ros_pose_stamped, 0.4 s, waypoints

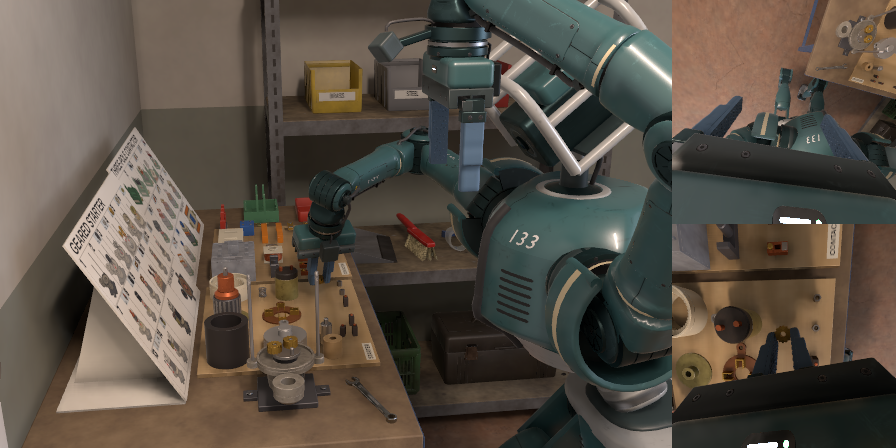R 349 -396 54, 7 -35 -93, -98 -19 0, 19. L 263 187 417, 0 0 -100, 0 -100 0, 110. Base. Camera 502 987 625, -13 -94 -32, -99 14 -1
right_pose: {position: {x: 0.3489, y: -0.3955, z: 0.0543}, orientation: {x: 0.759, y: -0.625, z: 0.141, w: 0.117}}
right_gripper: {position: 0.0188}
left_pose: {position: {x: 0.2626, y: 0.1872, z: 0.4172}, orientation: {x: 1.000, y: 0.000, z: 0.000, w: 0.002}}
left_gripper: {position: 0.1100}
base: {forward: 0.0000, left: 0.0000, turn_left: 0.000}

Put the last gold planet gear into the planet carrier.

right_pose: {position: {x: 0.3763, y: -0.2749, z: 0.1599}, orientation: {x: 0.769, y: -0.612, z: 0.146, w: 0.115}}
right_gripper: {position: 0.0122}
left_pose: {position: {x: 0.2629, y: 0.1872, z: 0.4171}, orientation: {x: 1.000, y: 0.000, z: 0.000, w: 0.002}}
base: {forward: -0.0002, left: -0.0001, turn_left: 0.000}
